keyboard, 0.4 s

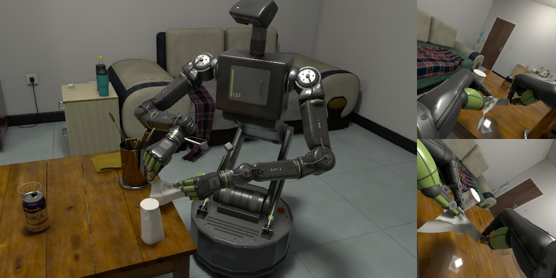R -162 633 1012, -43 87 -22, -31 -38 -87, 0, tips 14 38 126, 17 50 125, 7 45 63, -10 43 56, -22 41 51. L -70 632 975, -91 33 24, 33 26 91, 0, tips 14 -40 125, 16 -52 126, 7 -45 64, -11 -42 57, -22 -41 52. Camera 1323, 2 43 90, 100 -5 0

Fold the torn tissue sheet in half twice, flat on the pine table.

L> a2 w1
